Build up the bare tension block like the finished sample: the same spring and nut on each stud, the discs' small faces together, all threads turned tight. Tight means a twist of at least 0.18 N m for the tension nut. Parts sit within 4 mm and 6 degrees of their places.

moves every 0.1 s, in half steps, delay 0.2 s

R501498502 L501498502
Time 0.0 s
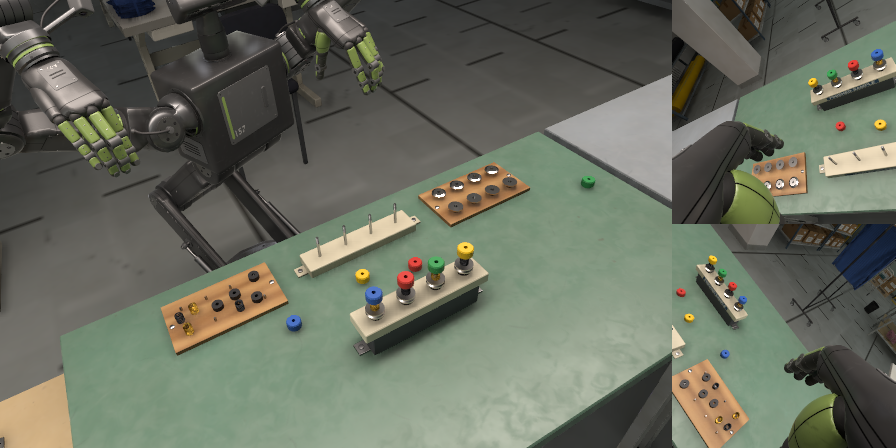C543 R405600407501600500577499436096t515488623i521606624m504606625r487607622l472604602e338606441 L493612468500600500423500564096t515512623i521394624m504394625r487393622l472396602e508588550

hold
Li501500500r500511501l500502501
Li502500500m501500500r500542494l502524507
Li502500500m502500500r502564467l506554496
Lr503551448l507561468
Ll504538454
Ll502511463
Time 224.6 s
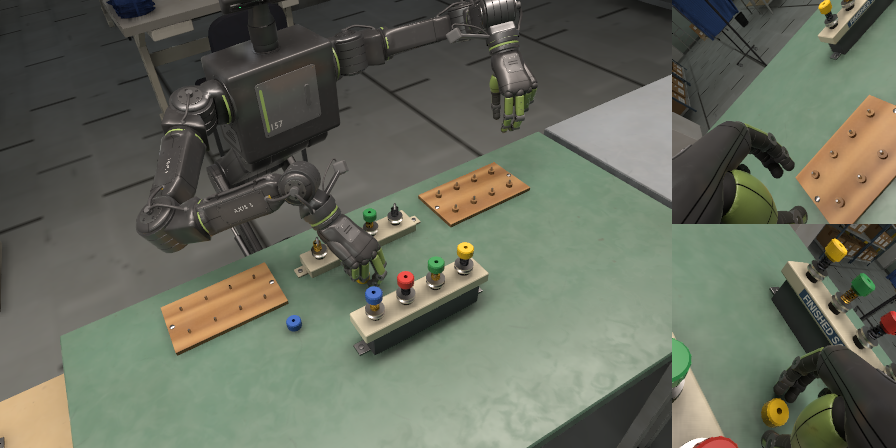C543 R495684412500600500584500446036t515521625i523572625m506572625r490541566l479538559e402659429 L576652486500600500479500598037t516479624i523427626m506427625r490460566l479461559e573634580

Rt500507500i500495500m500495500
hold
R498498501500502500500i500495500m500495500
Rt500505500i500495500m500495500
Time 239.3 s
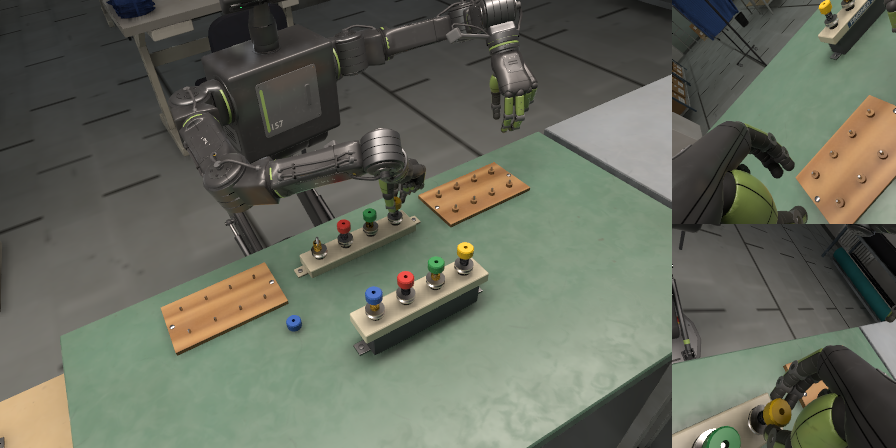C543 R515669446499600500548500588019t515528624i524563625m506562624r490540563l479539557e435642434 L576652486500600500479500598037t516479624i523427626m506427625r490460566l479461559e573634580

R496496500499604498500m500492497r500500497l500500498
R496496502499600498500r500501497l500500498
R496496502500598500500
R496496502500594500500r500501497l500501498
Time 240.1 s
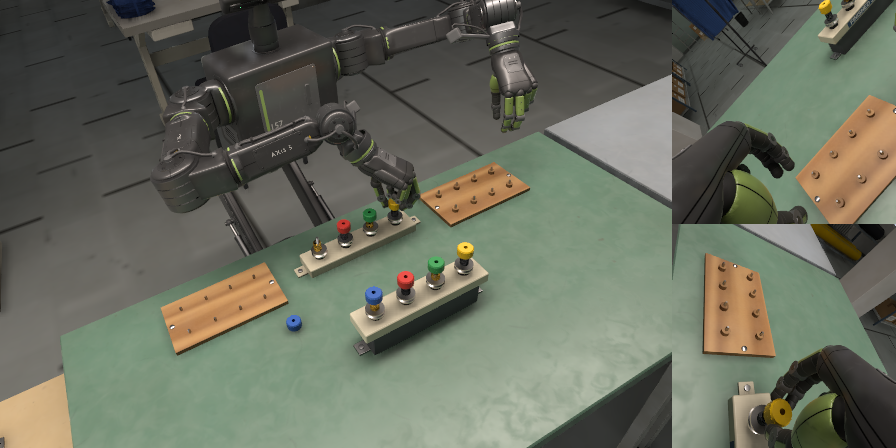C543 R514669446500600500595500469019t514528624i524563625m506562625r490541557l479540552e420632429 L576653486500600500479500598037t516479624i523427626m506427625r490460566l479461559e573634580

R497496503499612503500
R495498504499614503500e591460543
R496498506499612503500e589432559
R496498506499612503500e585416574
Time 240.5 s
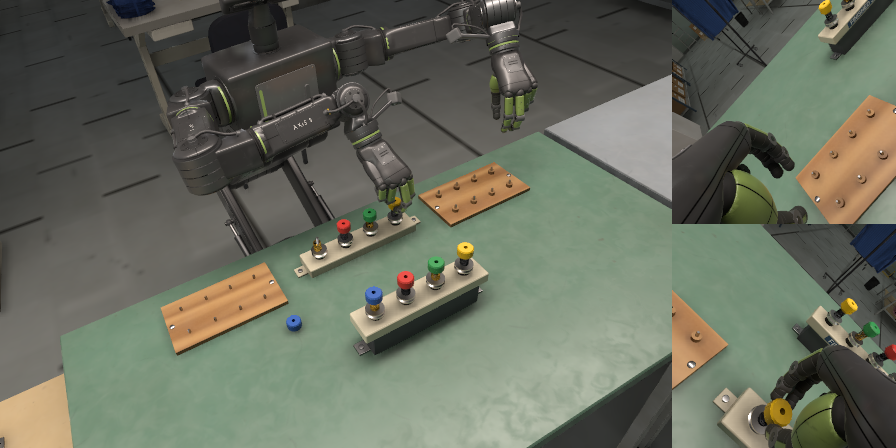C543 R514669446501600501545500411019t514528624i524563625m506562625r490542557l478541551e435625436 L576652486500600500479500598037t516479624i523427626m506427625r490460566l479461559e573634580

R497496503499614503500e585440579
R497496503499614503500
R498496505499612503500e577512560
R497498503502606504500e566496567
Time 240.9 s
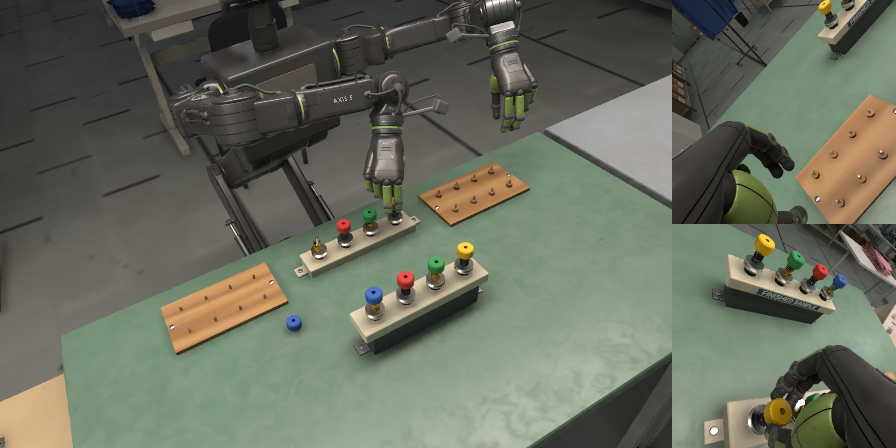C543 R514669446501600500464500407019t514528624i524563625m506562625r490542557l478541551e452614450 L576652487500600500479500598037t516479624i523427626m506427625r490460566l479461559e573634580

R498496505501596502500t502513497i499492498m500493498r500501499e558484573
R498496505500574500500t501504499i500497499m500498499r500500499e545488563
R497496503500546500500t500499500i500501500m500501500r500499500e531494545
R497496503500504500500t500497500i499503500m500503500r500500501
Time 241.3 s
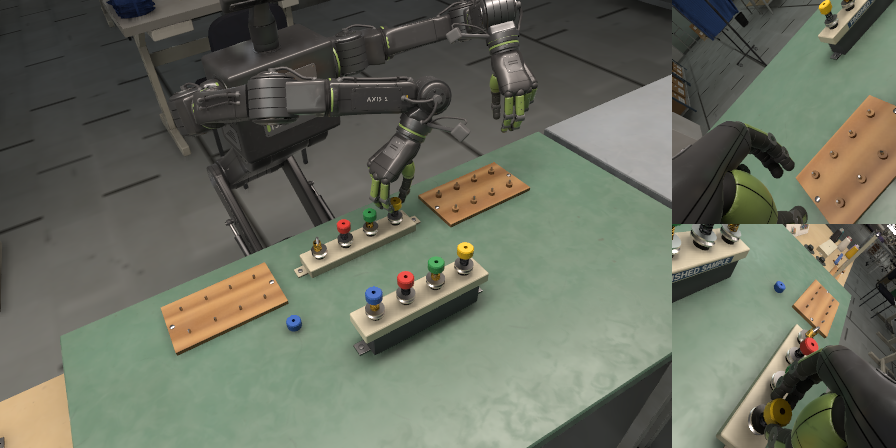C543 R514669447500600500410500455019t515528624i524563625m506562625r490543556l478541551e463612463 L576652486500600500479500598037t516479624i523427626m506427625r490460566l479461559e573634580

R496496502500464500500t500495500i499505500m500505500e485492485
R496498502502426499500t500494500i499507500m500508500r500499502l500499501e462496453
R496500500503400501500t500497500r500498506l501498505e446508432
R497498499502390499500i500503500l500499504e438512429
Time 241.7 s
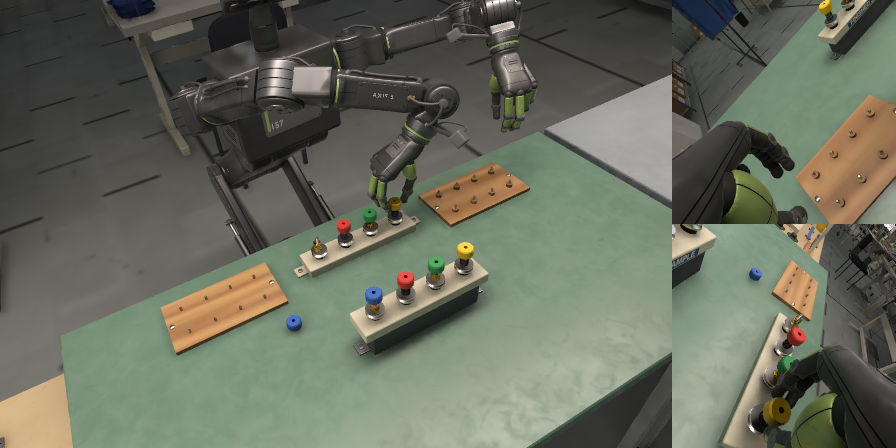C543 R514669447500600500419500442030t515523624i523569625m506568625r490542557l478541552e460610461 L576653487500600500479500598037t516479624i523427626m506427625r490460566l479461559e573634580

R497498499501390497500m500501500l500499503
R497496499499390498500r500500502l500500502
R498496501499388498500i500499500r500500502
R496498502502388499500l501500502
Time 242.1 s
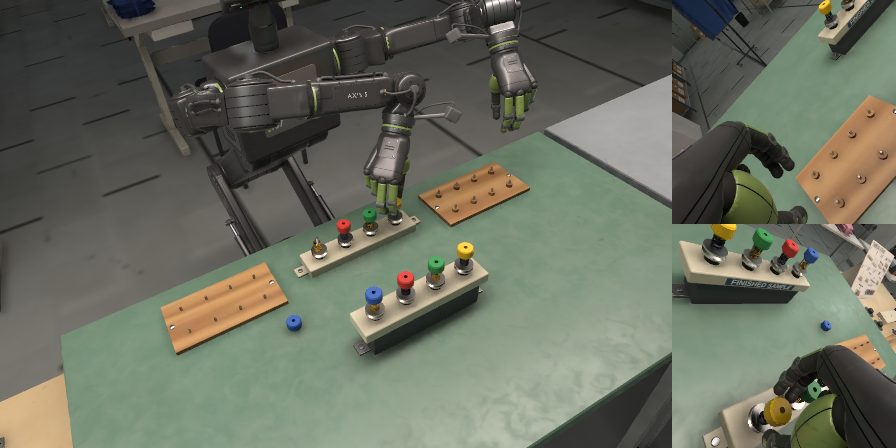C543 R514669446500600500477500403034t515522624i523572626m506572625r490540563l478539556e445610447 L576652486500600500479500598037t516479624i523427626m506427625r490460566l479461559e573634580

R496500500502390499500r500500502
R497500499502390499500r500500502l500500502
R498500501502390499500
R498500501502398499500l500500501
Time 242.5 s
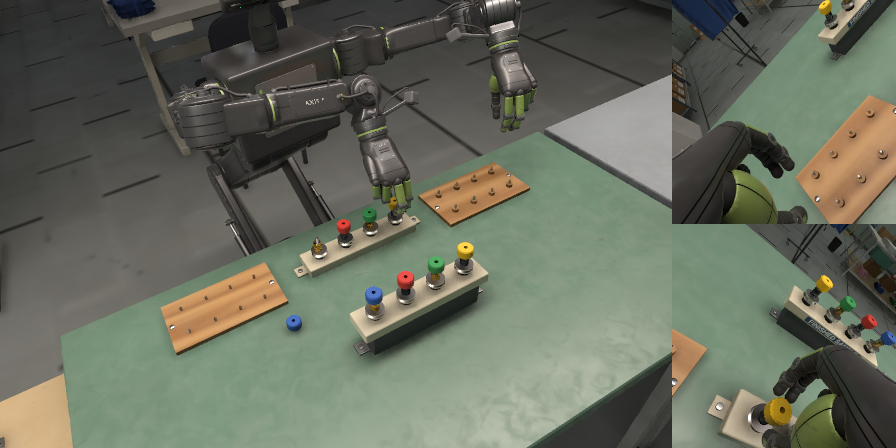C543 R514669446500600500556500417034t515522624i523571626m506572625r490540565l479539558e427615436 L576652486500600499479501598037t516479624i523427626m506427625r490460566l479461559e573634580

R499500498501408497500e455540478
R499498498501412497500
R498498501502414499500
R498500501500414500500
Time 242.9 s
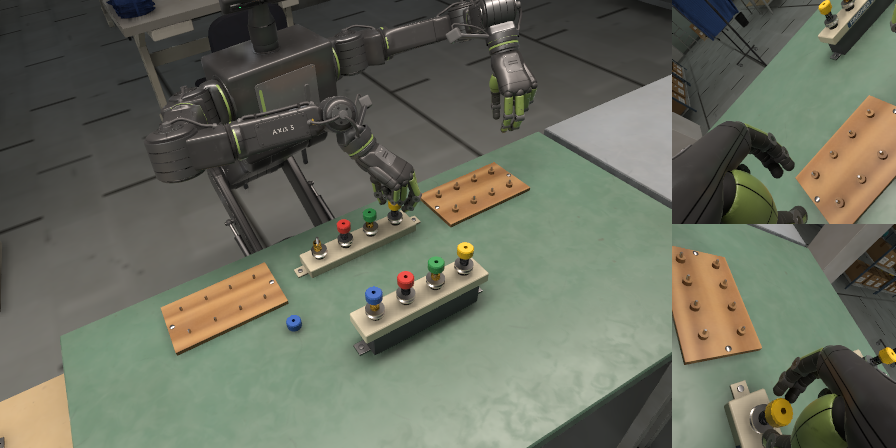C543 R514669446500600500597500477034t515522624i523571626m506572625r490540566l479539559e416623430 L576652486500600499479501598037t516479624i523427626m506427625r490460566l479461559e573634580

R500498500499408498500e533584494
R500498500500402500500e559600505
R498502501502400499500
R497502503502402499500t500501501i500497500m500498500
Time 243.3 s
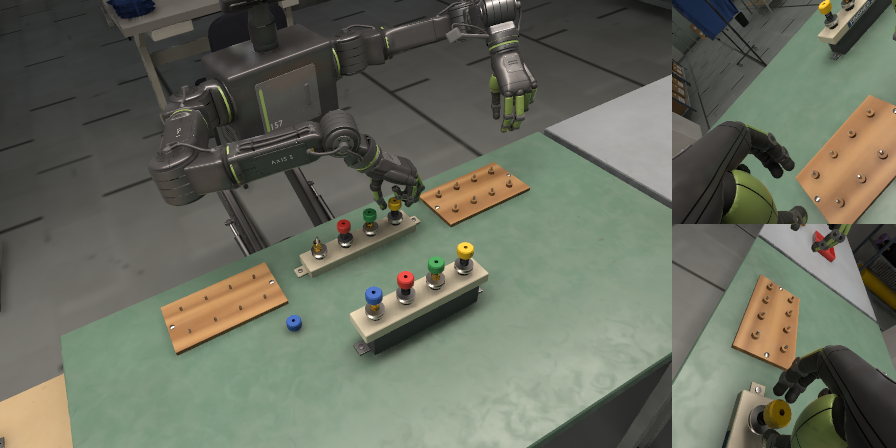C543 R515668446500600500591500542034t515522624i523571626m506572625r490540566l479539559e423640430 L576652486500600499479501598037t516479624i523427626m506427625r490460566l479461559e573634580

R497496503499420498500t500504501i500495500m500495500 L496496502500500500500
R496498502499442498500t500504500i500495500
R497498499499468498500t500506500i500494500m500495500
R498498501498488501500t500501500i500494500m500495500
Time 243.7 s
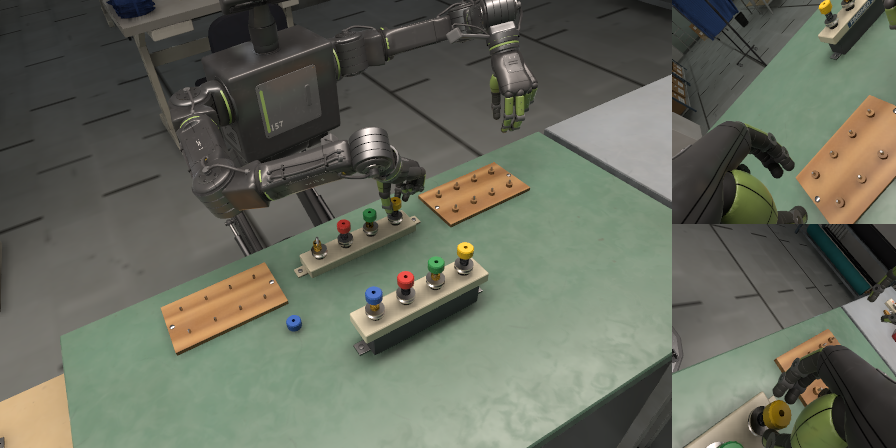C543 R515669447500600501548499588029t515524625i523567626m506569625r490540566l479539559e437642435 L576653486500600500479500598037t516479624i523427626m506427625r490460566l479461559e573634580

R498498501498498501500i500494500m500495500
R498498501i500499500m500495500 L498496501
Rm500495500
R497498499500516500500m500495500
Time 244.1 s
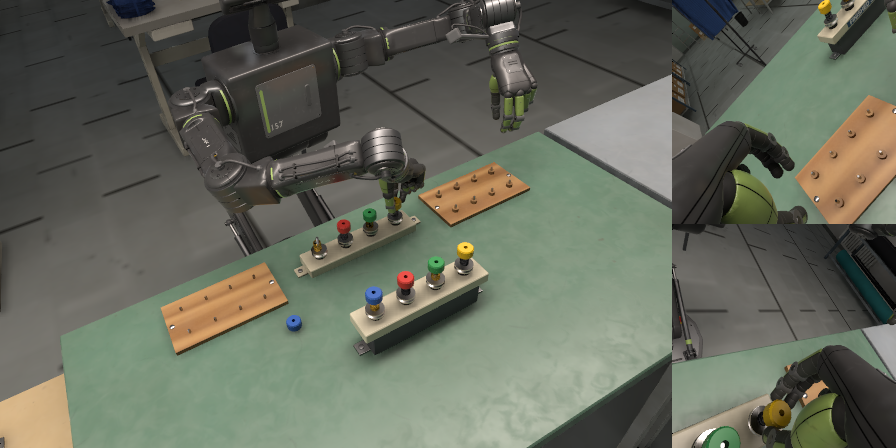C543 R515669447500600500539500592023t515524625i524562626m506562625r490540566l479539559e439642435 L576653486500600500479500598037t516479624i523427626m506427625r490460566l479461559e573634580

R497498497500536500500t500508499i500495499m500498499
R495498498500566500500t501516496i499491497m500496497r500500497l500500498e438498473
R495498498498594501500t502523493i498488496m500492495l501500497
R495498498498604501500t503522493m500490495
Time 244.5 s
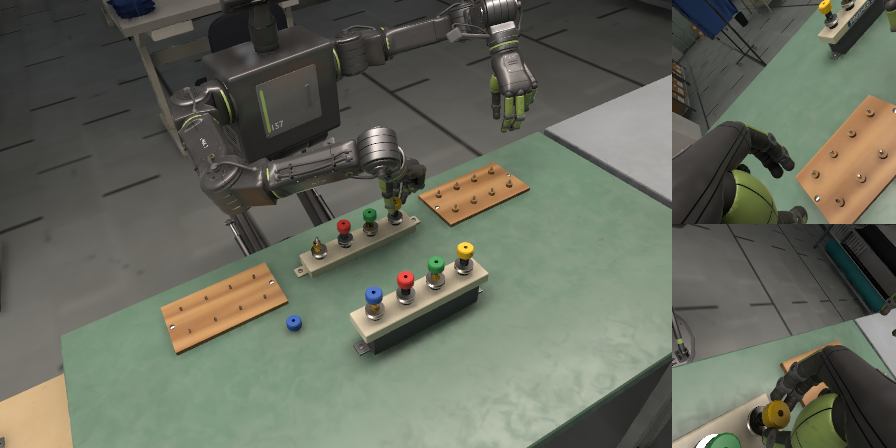C543 R515669446500600500555500584021t514525625i524562626m506561626r490540566l479539559e432642432 L576652486500600500479500598037t516479624i523427626m506427625r490460566l479461559e573634580

R496498500499602498500t504520494i498488496r500500497l501501498
R494496501499598498500l500500498
R494496501500596500500t505520494r500500497l500500498
R495498502500594500500m499489495r500500497l500500498
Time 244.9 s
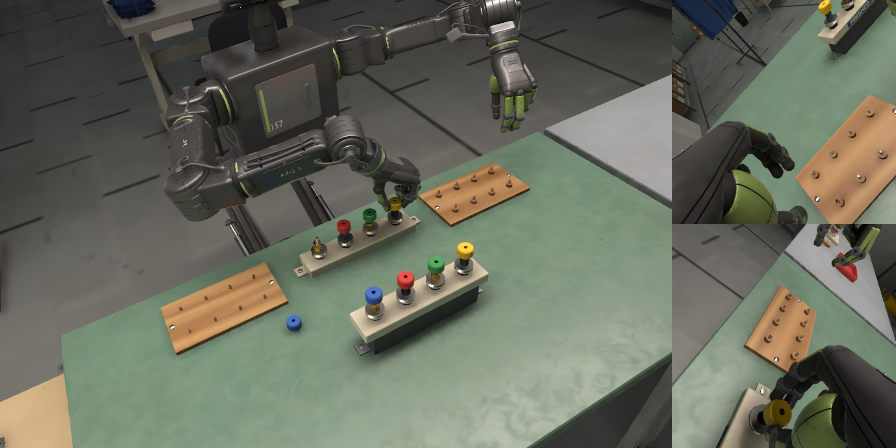C543 R515669446500600500597500524019t513528624i524562626m507562625r491540562l479540556e418638429 L576652486500600500479500598037t516479624i523427626m506427625r490460566l479461559e573634580

R495498502500598500500e523470507
R495498502498602501500r499501497l500501498
R495498502499606503500
R495498504499610503500
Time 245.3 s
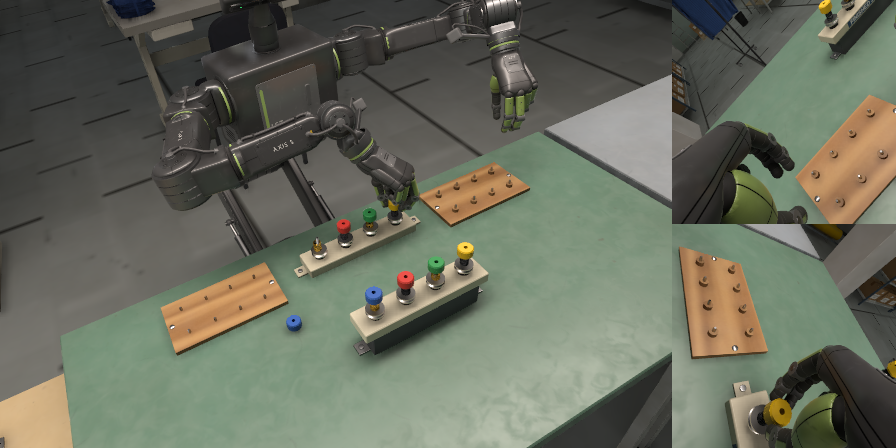C543 R514669446500600501589500455019t514528624i524562626m506562625r491540559l479540554e422631430 L576652486500600500479500598037t516479624i523427626m506427625r490460566l479461559e573634580

R495498504498612501500t505519494i498487496r500501499l500501498e590462541
R496498506499612503500e588436555
R496498506499612503500e586416571
R495496504497614503500r500501499e583438575
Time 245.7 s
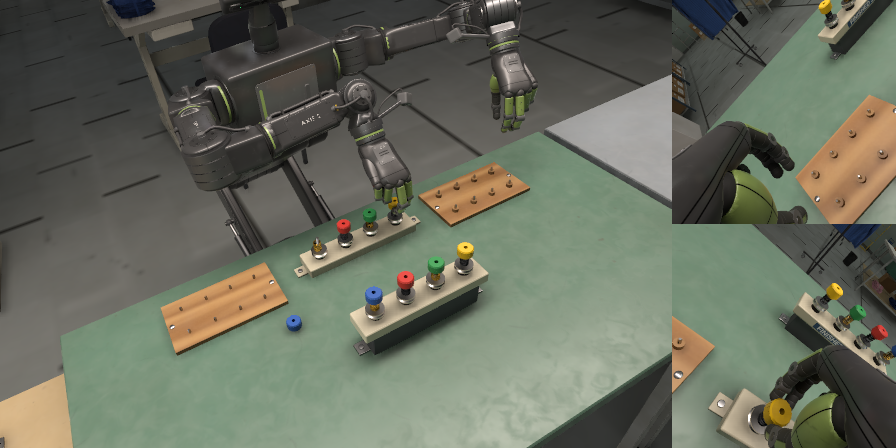C543 R514669446501600501530501404019t515528624i525562626m506561625r490541557l478541551e439622438 L576652486500600500479500598037t516479624i523427626m506427625r490460566l479461559e573634580

R497496503498614501500e581482565
R497496503498612501500e574506559
R497498503499606503500e566496567
R497498503501598502500t504517495i497489496m499491496r500501500e560484572
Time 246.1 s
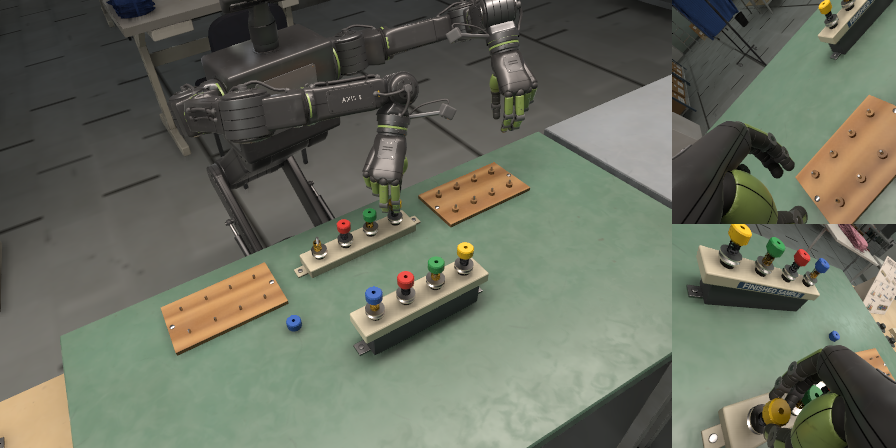C543 R514669446501600500449500414019t515528624i525562626m506561625r490542556l478542551e454615452 L576652487500600500479500598037t516479624i523427626m506427625r490460566l479461559e573634580

R499496503500578500500t501507499i499496499m500497499e547486562
R499496503500554500500t499500500i500501500m500501500r500499500e534494548
R498496501500512500500t500497500i500503500m501503500r500499500
R498496501500472500500t500496500i500505500m500505500e487494490
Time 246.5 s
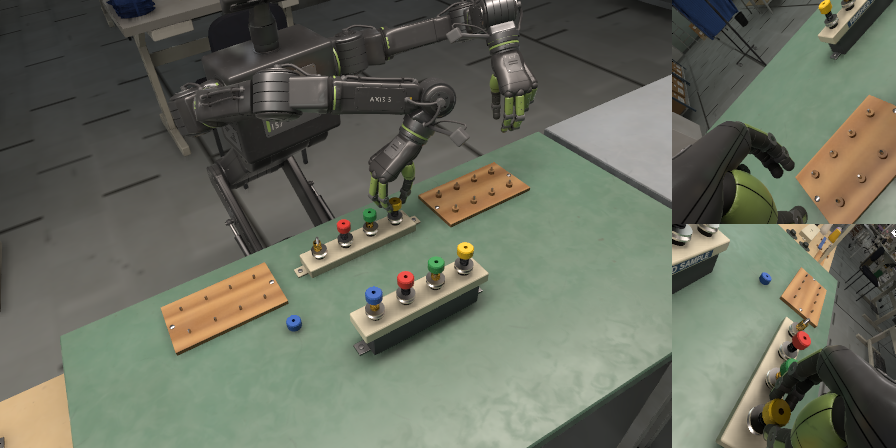C543 R514669447500600500407500462020t515527625i525563626m506561625r490543556l478542551e464612464 L576652486500600500479500598037t516479624i523427626m506427625r490460566l479461559e573634580

R496498500502434499500t501493499i500509499m500509499r500499503l500499503e464494459
R496500500502404499500t500497500i499507500m500508500r500499504e449502437
R496500500502390499500i499504500m500505500r500497505l501498506e438520424
R497496499501388497500i499500500r500499506l500499503
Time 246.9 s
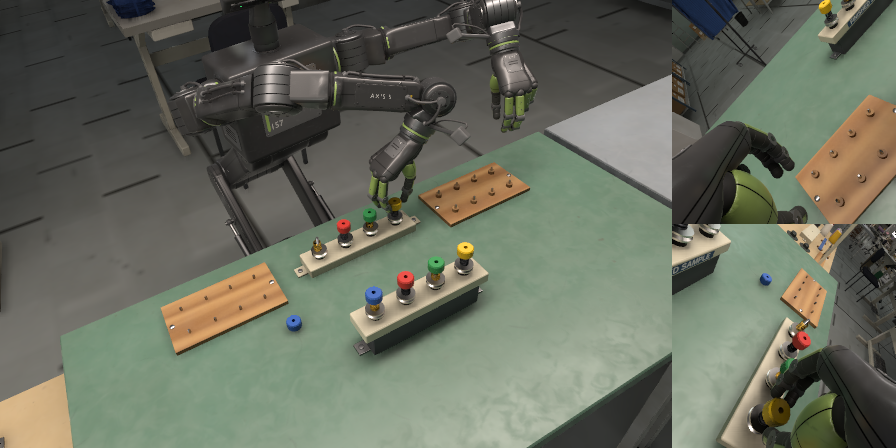C543 R514669447499600501429500430035t515521624i525571625m506570625r490541559l478541553e457611457 L576652487500600500479500598037t516479624i523427626m506427625r490460566l479461559e573634580

R497496499498390496500t500501500e426486450
R496496502499390498500r500501503l500500502
R496500502500390500500r500500502
R498500501502390499500
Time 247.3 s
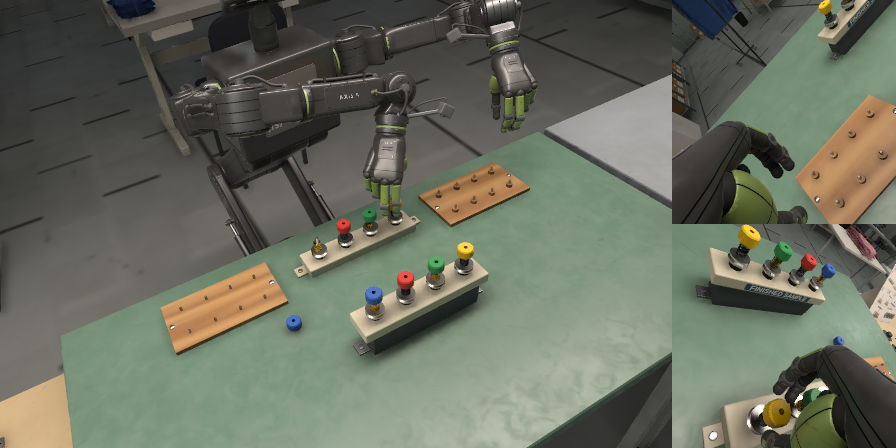C543 R514669446500600500494500400035t515522624i524572626m506572625r490540564l478540556e441611444 L576653486500600500479500598037t516479624i523427626m506427625r490460566l479461559e573634580

R497500499502388499500l500500502
R497498499502388499500
R497498499502396499500
R498500501502406499500l501500501e451536478
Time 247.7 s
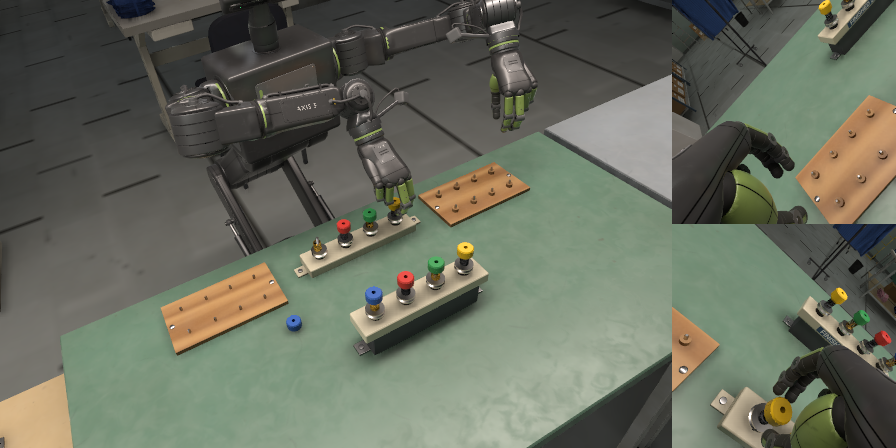C543 R514669446500600500570500428035t515522624i524572626m506572625r490540566l478539559e423617434 L576652486500600500479500598037t516479624i523427626m506427625r490460566l479461559e573634580

R500500500501412497500
R500498500501414497500
R499500498502414499500
R500498500500410500500e530582493
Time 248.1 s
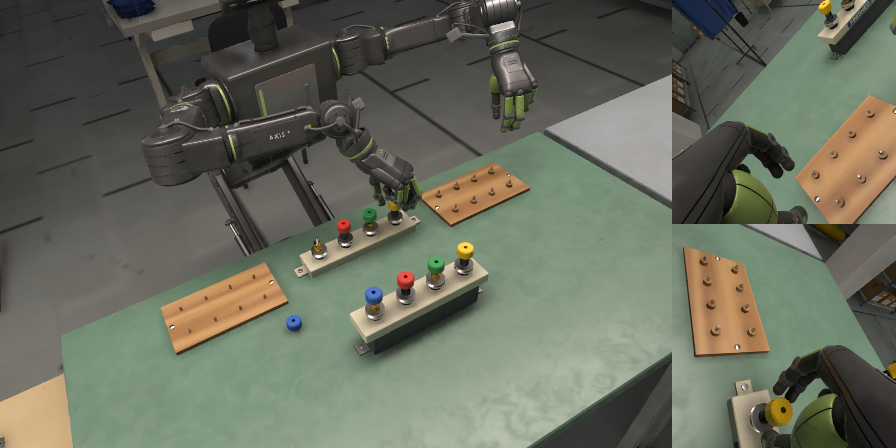C543 R514669446500600500600500498035t515522624i524572626m506572625r490540566l479539560e416626430 L576652487500600500479500598037t516479624i523427626m506427625r490460566l479461559e573634580

R498498501499402498500e555598502
R498502501500400500500
R498502501500402500500
R499496503499416498500t500505500i500495500m500495500
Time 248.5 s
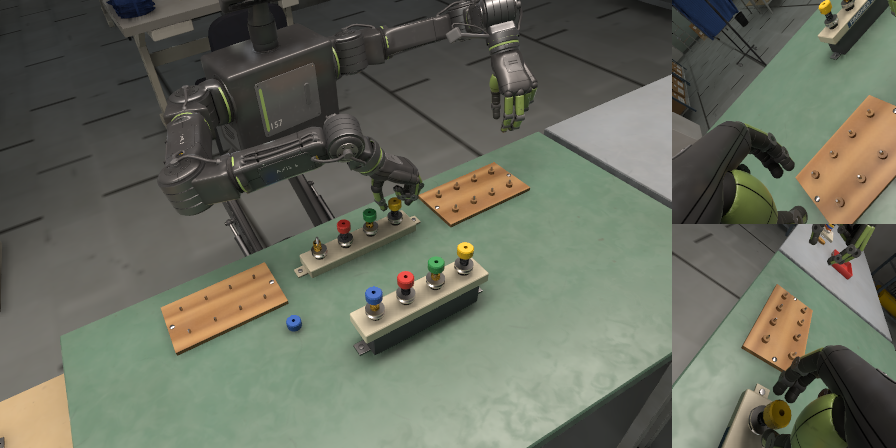C543 R514669446500600500583500555035t515522624i524572626m506572625r490540566l479539560e426642430 L576653486500600500479500598037t516479624i523427626m506427625r490460566l479461559e573634580

R497498503499438498500
R496498502500462500500t500505500i500494500m500495500
R496498500500484500500t500499500i500494500m500495500
Ri500494500m500495500
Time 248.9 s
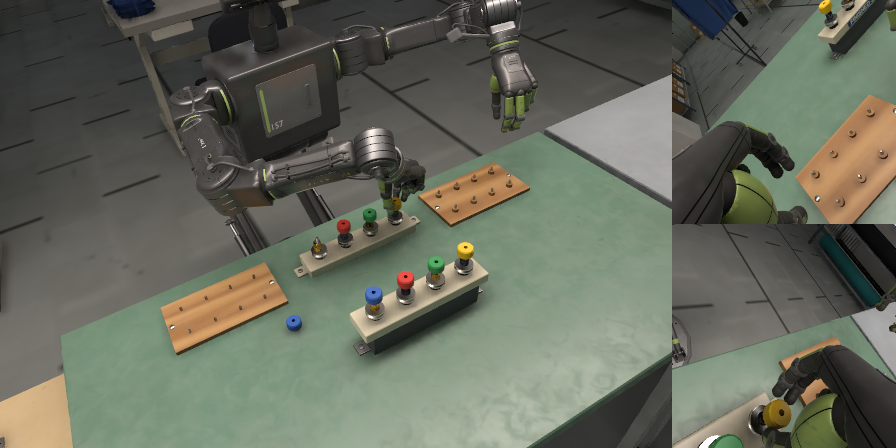C543 R515669447500600500542500591027t515525624i524567626m506568625r490540566l479539560e438642435 L576652487500600500479500598037t516479624i523427626m506427625r490460566l479461559e573634580

Ri500494500m500495500
Ri500499500m500495500
R497498499500512500500t500504499i499497499m500499499
R498498496500532500500t500511498i499494498m500497498r500501498l500500498
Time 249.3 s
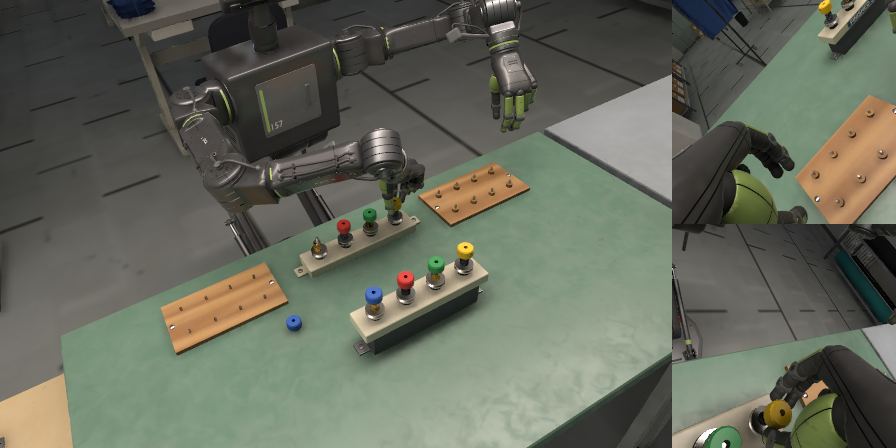C543 R514669447500600500539500592023t515524624i524562626m506562625r490540566l479539560e438642435 L576652487500600500479500598037t516479624i523427626m506427625r490460566l479461559e573634580

R498498496498560501500t501515496i499492497m500495497r500500497
R497498497498588501500t501514497i498491497m500493497l501500497
R497498497499602498500t502515496i498490497m499492497r500500497e419488474
R495498498499602498500t502516495i498489496m499491496r500500497l501500498
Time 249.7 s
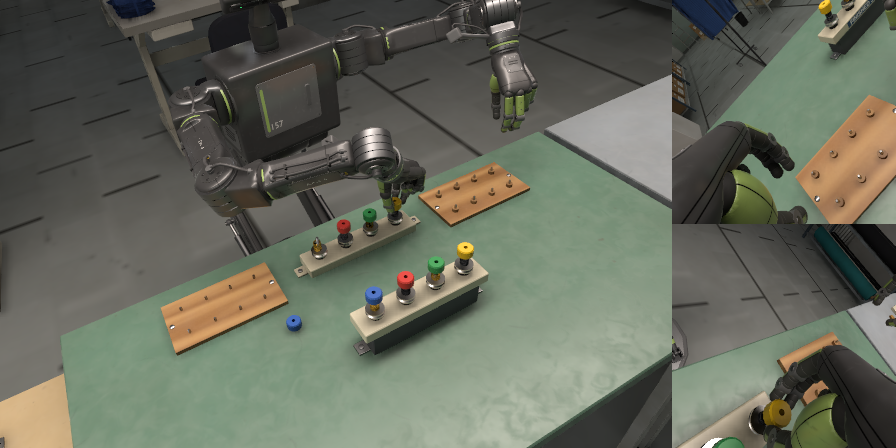C543 R515669446499600500566501575020t515527624i525562626m507562625r490540564l479539558e428643431 L576652486500600500479500598037t516479624i523427626m506427625r490460566l479461559e573634580

R496498500500600500500t502517495l500500498
R496498500500596500500i498488496r500500497l500500498
R496498500498594501500t503517495l500500498
R494498501498598501500
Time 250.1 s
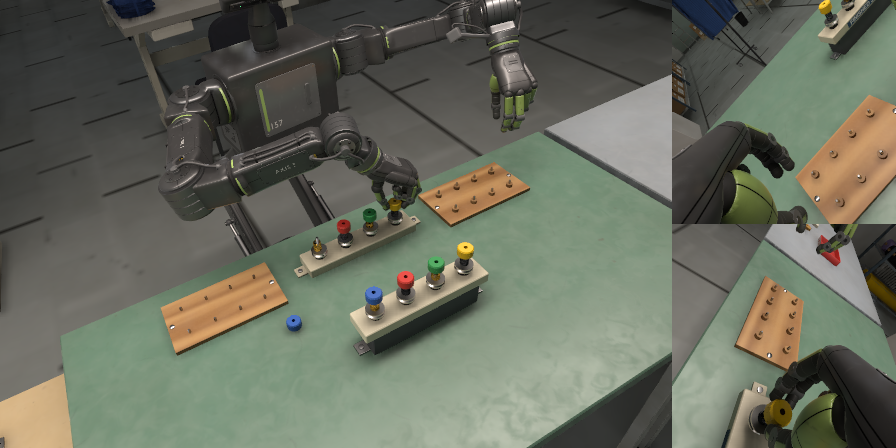C543 R515669446499600500599501511019t514528624i525561625m506562625r491540561l479539555e418637429 L576652486500600500479500598037t516479624i523427626m506427625r490460566l479461559e573634580

R494498501498602501500t504517495r499501498l500501498
R495498502498604501500
R495498502498608501500
R495498502498612501500i497488496r500501499l500501498
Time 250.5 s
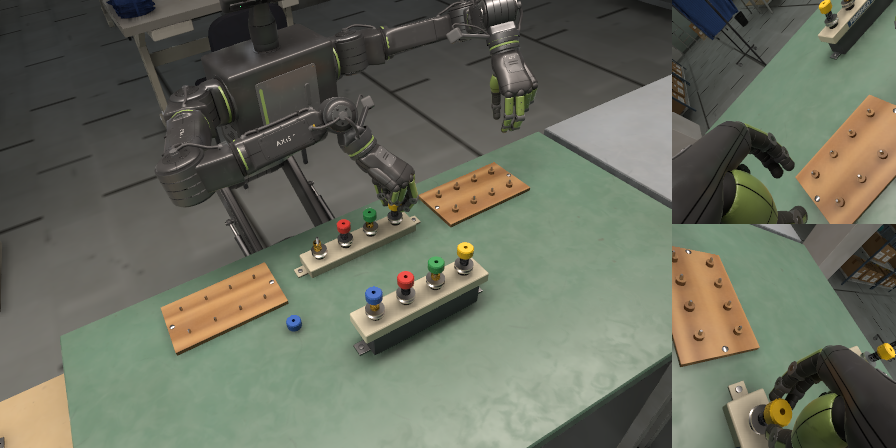C543 R514669446500600500582500442019t515528624i525562626m506562625r490540558l479540553e425630431 L576653486500600500479500598037t516479624i523427626m506427625r490460566l479461559e573634580

R495498504499614503500e591446552
R495498504499614503500e584416568
R495498504499614503500r500501499e581426576
R495496504499614503500
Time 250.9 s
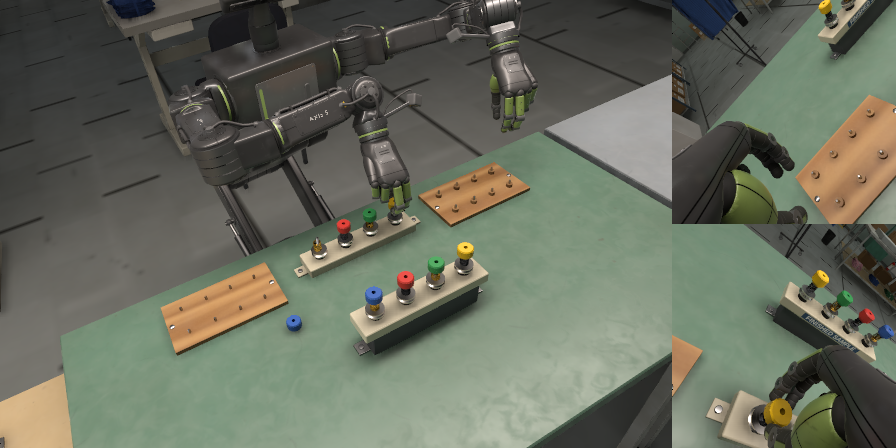C543 R514669446500600501513501401019t515528624i525562626m506562624r490541557l478541551e442619441 L576653486500600500479500598037t516479624i523427626m506427625r490460566l479461559e573634580

R497496503499612503500e577504560
R497498503499608503500r499501499e566494567
R495498504498600501500t503516495m500492497e563480573
R497496503498582501500t501508498i499495498m500496498r500501500e549486566
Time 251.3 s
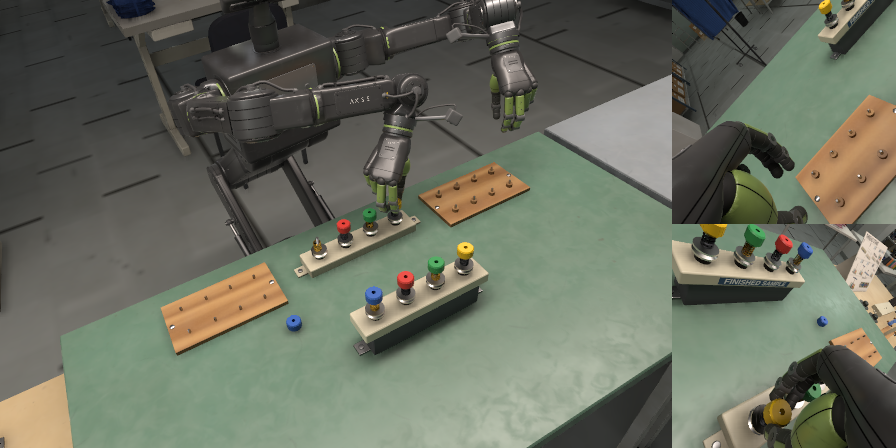C543 R514670446500600501436500423019t515528624i524562626m506562624r490542556l478541551e457615455 L576652486500600500479500598037t516479624i523427626m506427625r490460566l479461559e573634580

R499496503500560500500t499500500i500501500m500501500r501499500e538496551
R499496503500522500500t500498500i500503500m500503500
R496496502500480500500t500496500i500504500m500504500e492492497
R494498501502442499500t501493500i500509500m500507500r500499502l500499502e470490467
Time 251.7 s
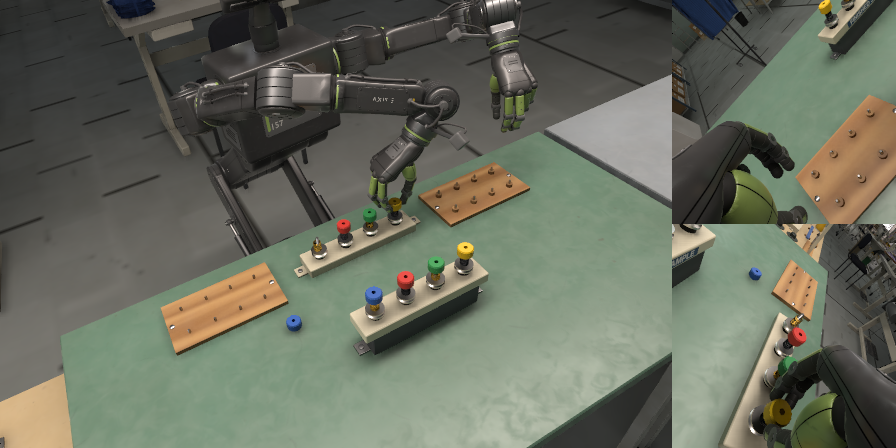C543 R514669446500600500406500467021t515527624i525563626m506563625r490542556l478541551e464612465 L576652486500600500479500598037t516479624i523427626m506427625r490460566l479461559e573634580

R494500501502412499500t500496500i499508499r500499506l500498505e453500442
R496500500502396499500t500499500i499504499r499499505l500499504e442518427
R499498498501390497500i499500500
R499496498501392497500r500500502l500500502
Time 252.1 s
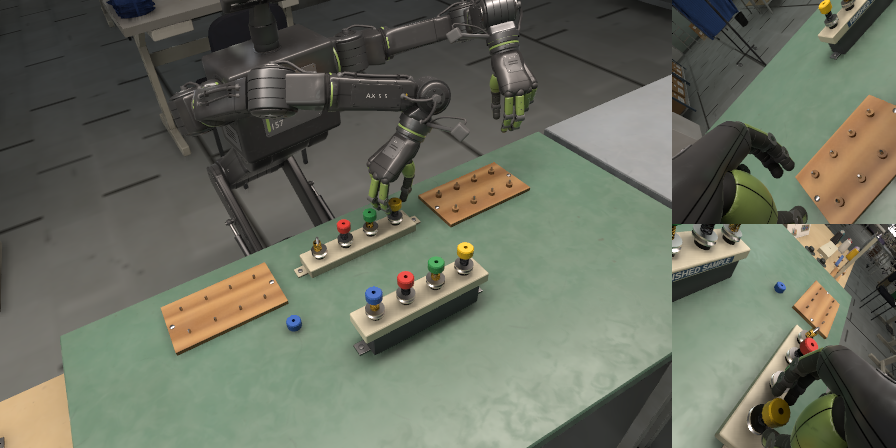C543 R514670447499600500432500426034t515521624i524572625m506570625r491540560l478540554e455612454 L576652487500600500479500598037t516479624i523427626m506427625r490460566l479461559e573634580

R498496501499392498500r500500502
R496498502500392500500r500500502
R496498502500392500500r500500502l501500502
R498500501502392499500r500500502
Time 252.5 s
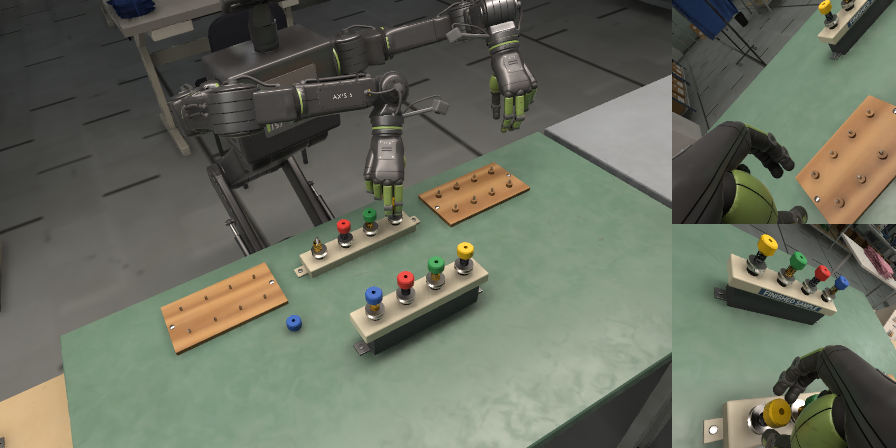C543 R514669446500600500517500401034t515522624i524571625m506571625r490540563l478540556e439611442 L576652487500600500479500598037t516479624i523427626m506427625r490460566l479461559e573634580

R497500499502392499500r500500502
R497498499502396499500r500500502l500500502
R498498501502402499500e442540473
R498500501502406499500
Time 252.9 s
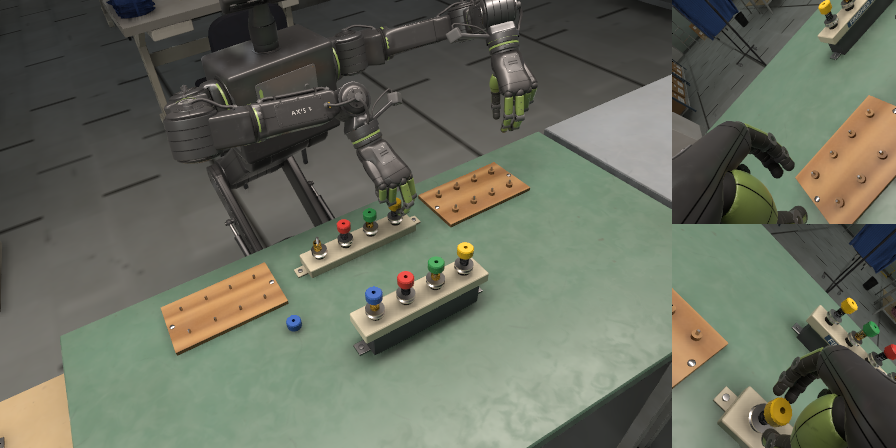C543 R514669446499600500577500436034t515522624i524571625m506571625r490540565l479540558e421618433 L576652486500600500479500598037t516479624i523427626m506427625r490460566l479461559e573634580

R499500498501410497500
R499500498501412497500
R499498498502412499500
R498498501500412500500t500502500i500496500m500497500
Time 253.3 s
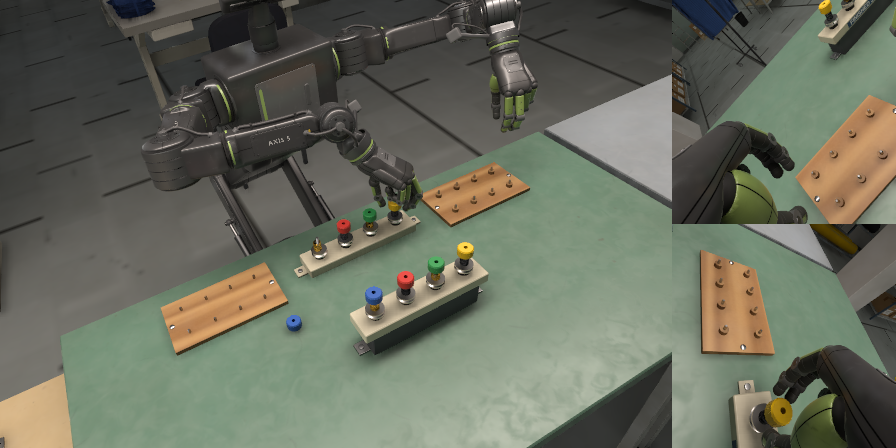C543 R514669446500600500600500499034t515522624i524571625m506571625r490540566l478540560e416628429 L576652486500600500479500598037t516479624i523427626m506427625r490460566l479461559e573634580

R499500503499424498500t500504500i500495500m500495500
R499500503499444498500i500495500e531518506
R496498502500470500500t500503501i500495500m500495500
R496496500500488500500t500503500i500495500m500495500
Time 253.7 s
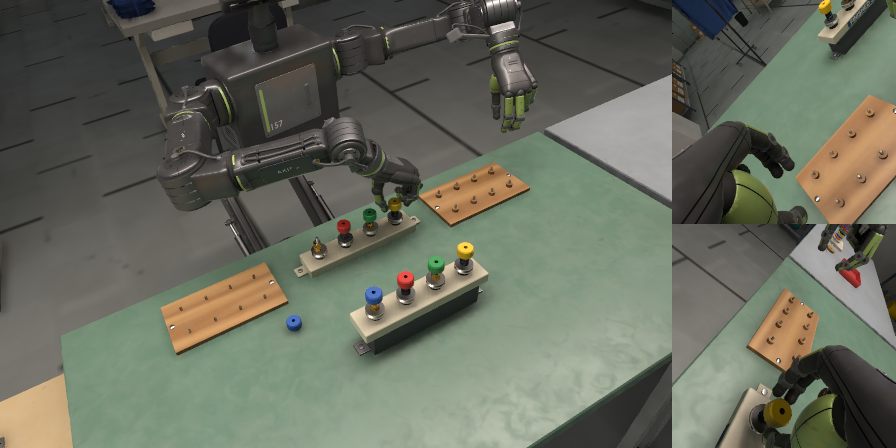C543 R515669446500600500584500555027t515525624i524567625m506568625r490540566l478540560e423635430 L576653486500600500479500598037t516479624i523427626m506427625r490460566l479461559e573634580

R497498499t500498500i500495500m500495500
Ri500499500m500498500
Rt500508499i499496499m500498499r500500499l501500499
Rt501516496i499493497m500495497r500500497l501500498
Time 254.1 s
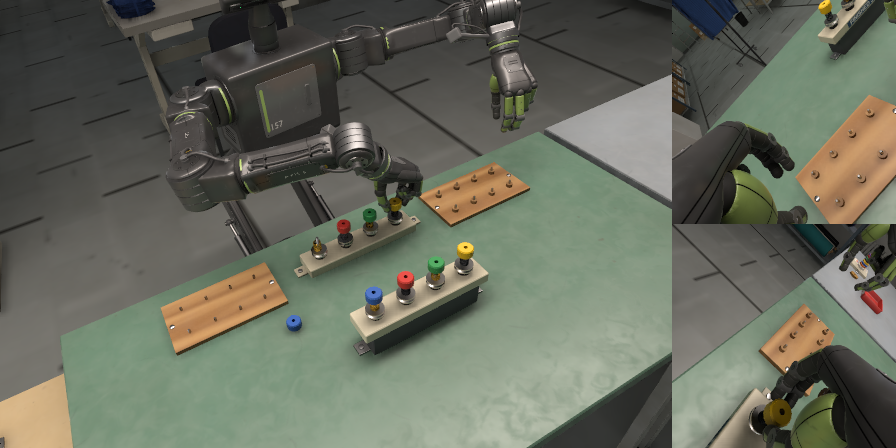C543 R515669446500600500578500562023t515525624i524563626m506563625r490540566l478540560e424636430 L576652487500600500479500598037t516479624i523427626m506427625r490460566l479461559e573634580

Rt502522494i498490496m500492496l501500497
R496498500500508500500t502525491i498487495m499489495r500500497
R496498502500528500500t502526491i498486495m499488495r500500497l500500498
R497498499498550501500t503526491r500500497l500500498e470472496
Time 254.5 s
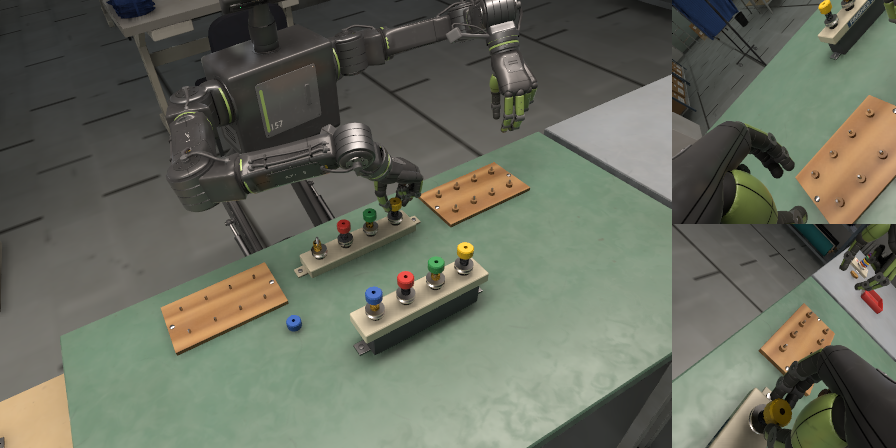C543 R514669446500600500579500562019t515528624i524563625m506562624r490540564l479540557e423636430 L576652486500600500479500598037t516479624i523427626m506427625r490460566l479461559e573634580

R497498499498570501500i498486495r500500497l500500498e462450499
R496498500500582500500r500500497l500501498
R496498500500586500500
R496498500500586500500t504525491r500501497l500501498
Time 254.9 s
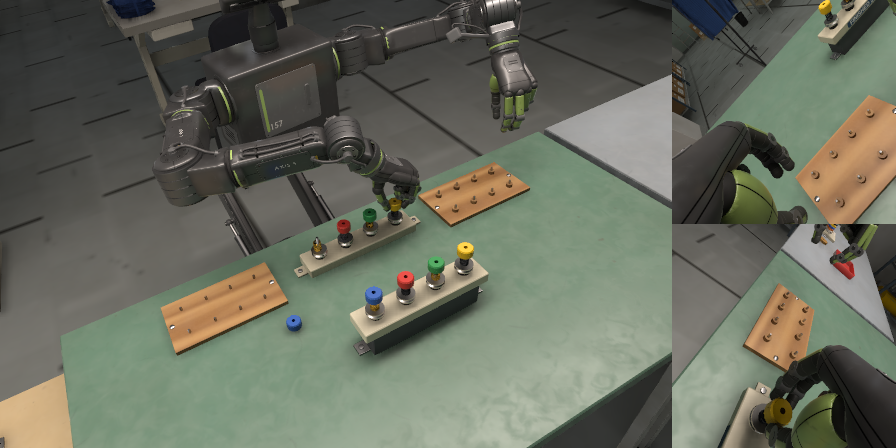C543 R514669446499600500597501525018t514529624i525562625m505562624r490540560l479540555e416627430 L576652487500600500479500598037t516479624i523427626m506427625r490460566l479461559e573634580

R496498500500586500500e516434521
R496498500500592500500
R496498500498596501500i497485495r499501499l500501498e552444534
R496498500498596501500
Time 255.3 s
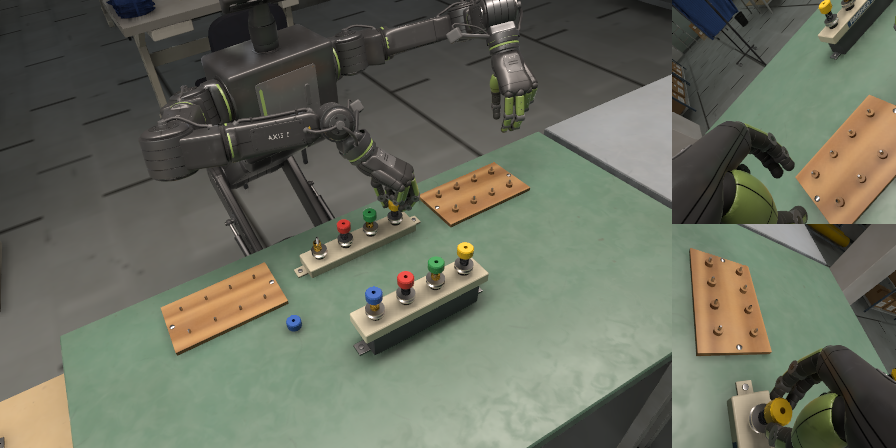C543 R514669446500600500589500454018t514529624i525563625m505562624r490541557l478541552e419614434 L576652486500600500479500598037t516479624i523427626m506427625r490460566l479461559e573634580

R496498500500594500500
R496498500500578500500t506525491r500502499e564476535
R494498501500560500500
R494498501501550502500
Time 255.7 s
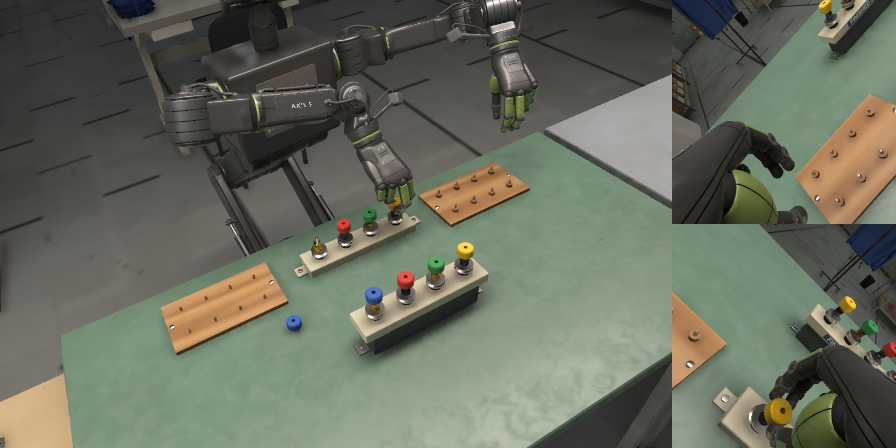C543 R514670446500600500548500412018t512529624i525562625m506562625r490542556l478542551e432607441 L576653487500600500479500598037t516479624i523427626m506427625r490460566l479461559e573634580

R494498501501548502500
R494498501500548500500t508526491
R494498501500548500500
R494498501501548502500t510526490e540500526
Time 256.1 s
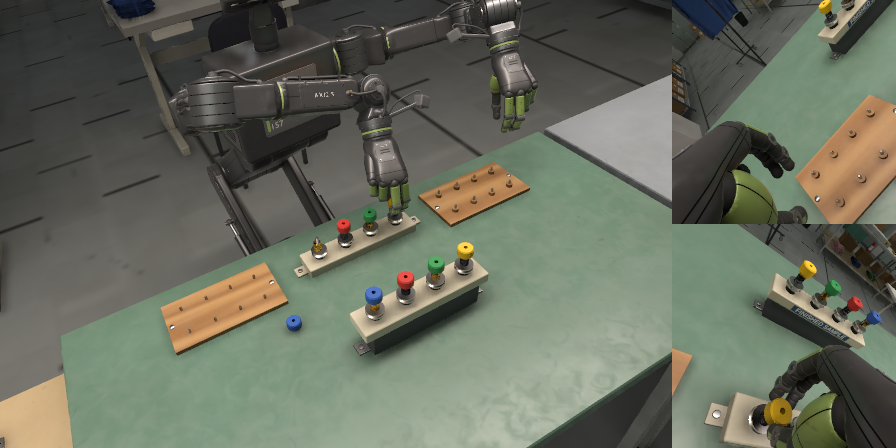C543 R514670446500600500513500401018t512529624i525562625m506562625r490543556l478542551e440606446 L576653486500600500479500598037t516479624i523427626m506427625r490460566l479461559e573634580

R494498501501548502500
R494498501500540500500
R496498500502528499500
R496498500503516501500t512526490i495485494
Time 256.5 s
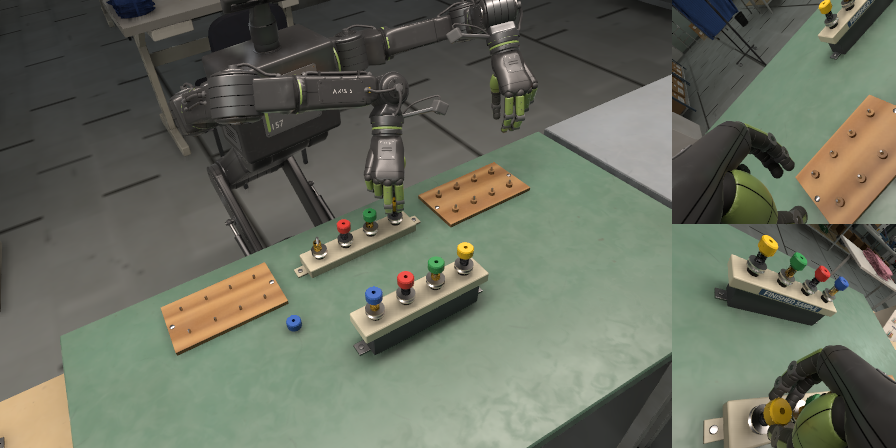C543 R514670446500600499479499402017t511530624i526562625m505562625r490543556l478542551e447607451 L576652487500600500479500598037t516479624i523427626m506427625r490460566l479461559e573634580

hold
Rt514526490
hold
R496498502500500500500
